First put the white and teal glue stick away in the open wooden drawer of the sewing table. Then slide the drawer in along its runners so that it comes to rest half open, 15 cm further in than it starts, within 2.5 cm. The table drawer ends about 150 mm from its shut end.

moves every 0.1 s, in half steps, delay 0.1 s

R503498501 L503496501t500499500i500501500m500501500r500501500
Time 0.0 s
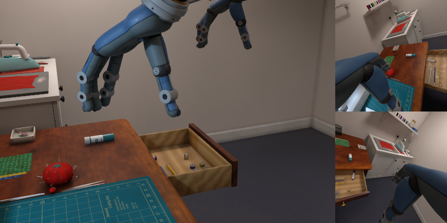C519 R552544569500600500411500545153t526483696i537667699m507668700r478668694e653399526 L479558425500600500589500455154t526517696i537333698m507332700r478331694e568407373

L499500510500504500500t500491502i500509501m500509500r500509500
L492504526499508503500t500488501i500513501m500512500r500512500
L479514552498516504500t500485501i500513500m500512500r500512500
L468522575497524506500t500488500i500512500m500512500r500512500
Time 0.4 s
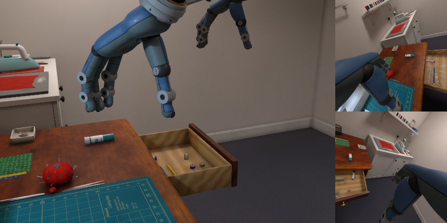C519 R552544569500600500411500545153t526483696i537667699m507668700r478668694e653399526 L477559428499600500587500451132t527504698i537347700m507344700r478344694e566409374

L460528593497532506500t500488500i500512500m500512500r500512500
L454530604498536508500t500488500i500513500m500512500r500512500
R504496500 L454532606499538510500t500488500i500512500m500512500r500512500
L453532609502538511500t500489500i500512500m500512500r500512500
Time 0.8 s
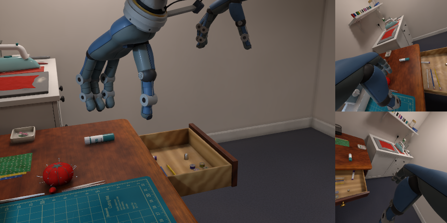C519 R552545569500600500411500545153t526483696i537667699m507668700r478668694e653399526 L469565445496600496575500434100t527488698i537364700m507360700r478360694e554419379

L453532609502536511500t500490500i500512500m500512500r500512500
L451532610503536512500t500491500i500512500m500512500r500512500
R503498501 L452534607503536512500t500491500i500505500m500512500r500512500
L452534607503538512500t500491500i500505500m500505500r500505500
